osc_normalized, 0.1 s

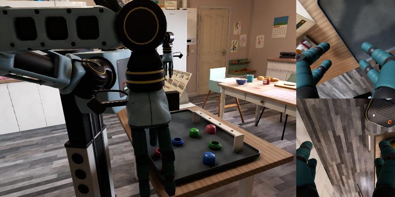R 291 -449 293, 0 0 -100, -34 94 -1, 112, tips 19 -66 131, 19 66 131, -19 66 131, -19 -66 131. L 256 400 301, 0 1 -100, -5 -100 -1, 54, tips 19 35 131, 19 -35 131, -19 -35 130, -19 35 131. Base. Camera 348 -717 492, -19 94 -29, 98 18 -5

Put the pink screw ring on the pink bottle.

[0.000, 0.000, 0.000, 0.000, 0.000, 0.000, -1.00, 0.000, 0.000, 0.000, 0.000, 0.000, 0.000, 0.000, 0.000, 0.000, 0.000, 0.000, 0.000, 0.037, -0.166, -0.007, 0.002, 0.000, 0.024, 0.03, 0.000, 0.000, 0.000, 0.000, 0.000, 0.000, 0.000, 0.000, 0.000, 0.000, 0.000, 0.000, 0.000, 0.000, 0.000]
